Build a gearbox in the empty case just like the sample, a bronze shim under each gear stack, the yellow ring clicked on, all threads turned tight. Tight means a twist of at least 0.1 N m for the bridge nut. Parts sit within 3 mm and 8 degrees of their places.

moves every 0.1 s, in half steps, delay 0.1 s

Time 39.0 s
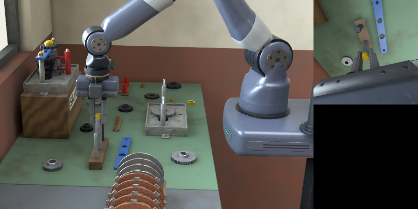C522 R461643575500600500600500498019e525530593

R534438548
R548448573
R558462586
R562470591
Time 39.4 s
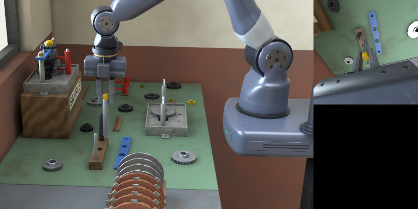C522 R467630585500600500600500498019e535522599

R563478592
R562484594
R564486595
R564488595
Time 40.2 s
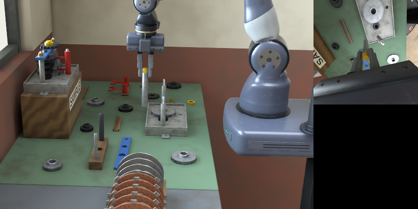C522 R492624622500600500600500498019e559512613

R558518586
R548528573
R531532546
R513530520
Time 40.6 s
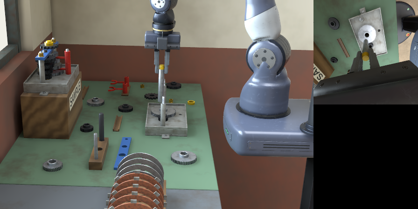C522 R506627643499600499600501498019e563511617

R502518504
hold
hold
R502498501
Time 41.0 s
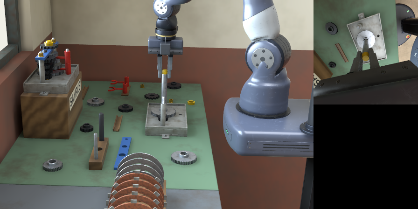C522 R507632645500600500600500498019e560512619

hold
R502502501
R500506500
R500510500
R500510500
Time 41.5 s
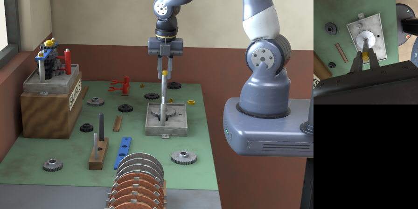C522 R507633645500600500600500498019e560512620

R502510501
R502510501
R502506501
hold
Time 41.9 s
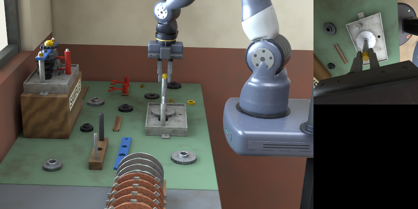C522 R507636645499600499600501498019e558513621

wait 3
R500498500
hold
hold
R500508500
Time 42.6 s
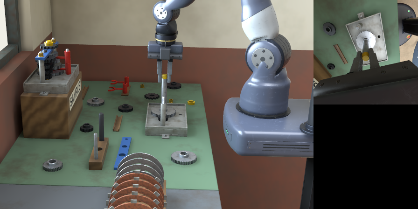C522 R507636645500600500600500498019e557513621

R501520498
R501528498
R500530500
R500524500
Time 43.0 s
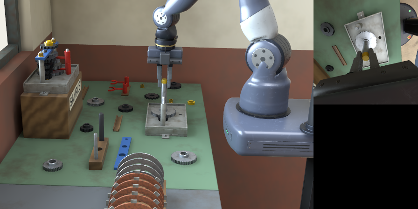C522 R507641645500600500600500498019e554514622

R500514500
R503504500
hold
hold
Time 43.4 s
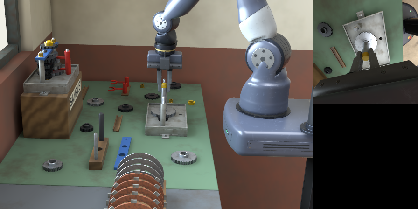C522 R507644645500600500600500498019e551515624

R500500500
R500500500500500500510
hold
hold
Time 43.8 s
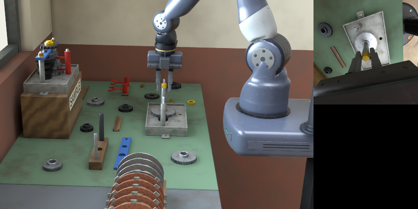C522 R507644645500600500600500498028e551515624

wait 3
R502486501
R500468500
R498450496
R492440487
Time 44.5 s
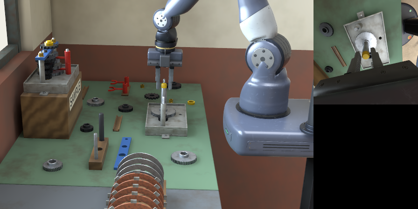C522 R507640645499600500600501498029e554514622

R474450465
R452466441500500497503
R438484426
R433496420
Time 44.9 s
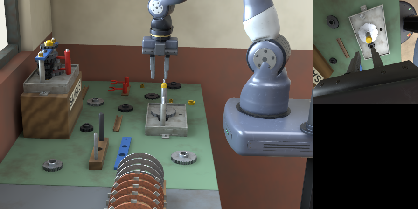C522 R501630638500600500600500498032e558512617

R431504418499500502500
R430510417499500502503
R432514417
R434516418
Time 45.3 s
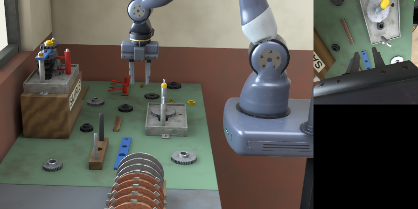C522 R486630620501600501600499498035e549515612

R433518420
R433518420
R435520424
R443522432
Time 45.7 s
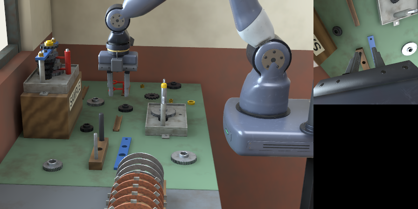C522 R471634602501600501600499498035e536521605

R459520452
R477516470
R491508488
hold
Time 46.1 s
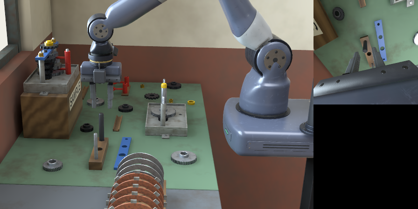C522 R462638591501600501600499498035e528527600

hold
R503500502
R503502502499500502497
R500508503
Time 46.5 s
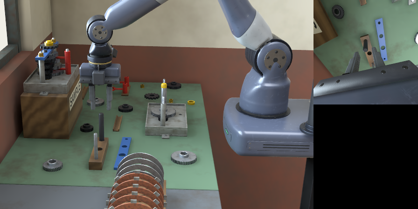C522 R462639590500600500600500498035e527528600

R499518502500500500495
R500534500
R502544501
R502536501
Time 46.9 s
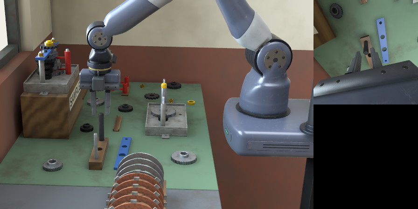C522 R461645590500600500600500498027e525529600

R502522501
hold
R503502502500500500497
hold
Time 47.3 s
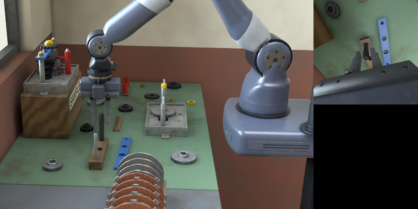C522 R461649590500600500600500498027e522532599

R502498501500500500485
hold
hold
hold
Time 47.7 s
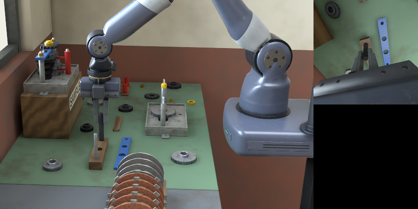C522 R461649590501600500600499498015e522532599

hold
R502482501
R503464502
R510446507
R520436517
R544438538
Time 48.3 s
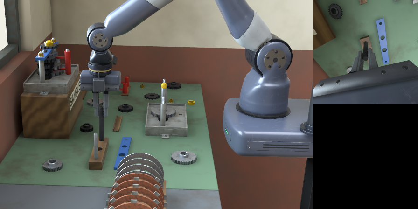C522 R462643591500600500600500498014e526529600

R565452556
R577468570
R584478575
R585484576
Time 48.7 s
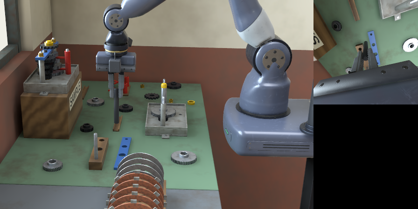C522 R472633600500600500600500498014e539519606

R584490575
R584496575
R585500576
R582510571
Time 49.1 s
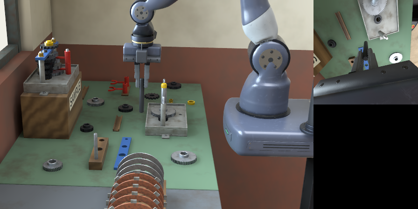C522 R492630618500600500600500498014e554513611

R569518562
R541524538
R518524516
R506516505
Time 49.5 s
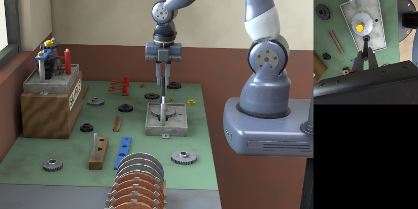C522 R506634630500600500600500498014e560511615

hold
hold
R500504500
R500508503
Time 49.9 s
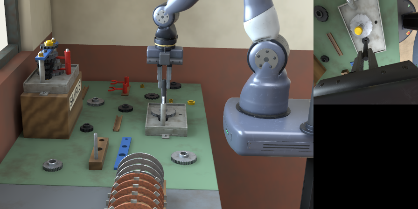C522 R507636631500600500600500498014e559512615

R500510503
R500510500
R500512500
R502512501
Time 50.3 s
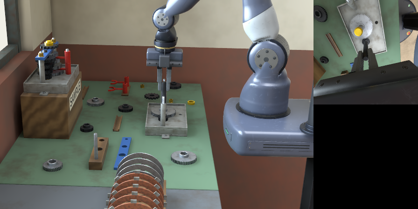C522 R507638631500600500600500498014e557512616

hold
hold
hold
R500510500
